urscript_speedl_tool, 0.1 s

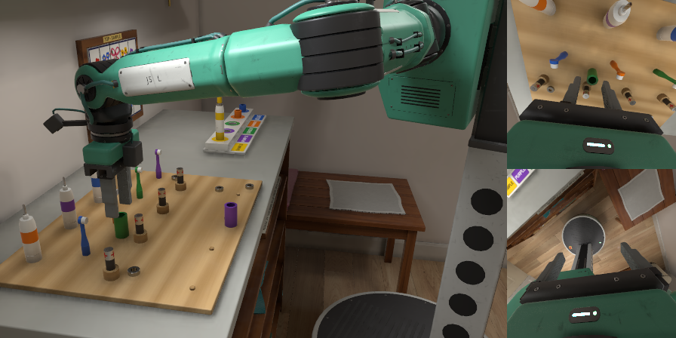R 311 90 1350, 0 100 0, 53 0 85, 110. L -228 349 695, -1 100 0, 17 0 99, 42. Base. Camera 426, 1 38 93, 100 -2 0

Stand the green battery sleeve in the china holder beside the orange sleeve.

speedl(in_tool([0.000, 0.000, 0.000, 0.00, 0.00, 0.00]), a=5) # right
rq_move(0) # right
speedl(in_tool([-0.001, 0.002, 0.033, 0.00, 0.00, 0.00]), a=5) # left
rq_move(158) # left
set_base([0.000, 0.000, 0.00])
